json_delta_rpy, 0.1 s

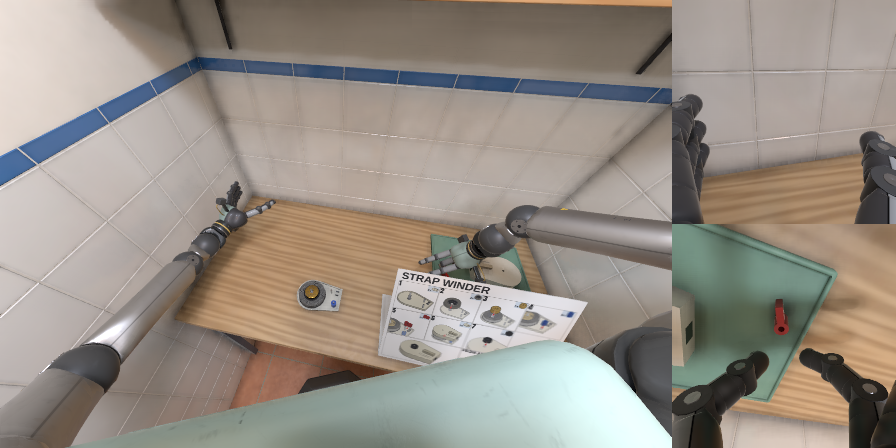R 433 -471 81, 23 0 -97, -1 100 0, 25, tips 0 -22 145, 23 102 129, 0 21 147, -23 103 129. L 763 171 205, 82 -58 3, -58 -81 -6, 126, tips 0 76 145, 23 -74 147, 0 -74 147, -23 -74 147. Camera 130 -15 767, 62 -11 -77, -18 -98 0

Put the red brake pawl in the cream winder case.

{"right": {"position": {"x": 0.1, "y": -0.3, "z": -9.6}}}
